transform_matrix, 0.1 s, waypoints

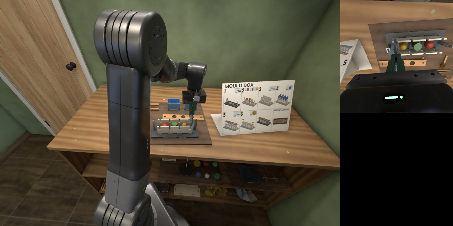R 278 -447 1013, 0 0 -100, 54 84 0, 5. Base. Head -34 42. Camera -101 -49 1489, 61 -42 -67, -57 -82 0
matrix: -0.844 0.537 0.001 0.278 0.537 0.844 -0.004 -0.447 -0.003 -0.003 -1.000 1.013; gripper: 0.005
base: 0.000 0.000 0.000
head: -0.601 0.731

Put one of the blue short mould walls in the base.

matrix: -0.829 0.559 -0.001 0.278 0.559 0.829 0.006 -0.446 0.004 0.005 -1.000 1.002; gripper: 0.000
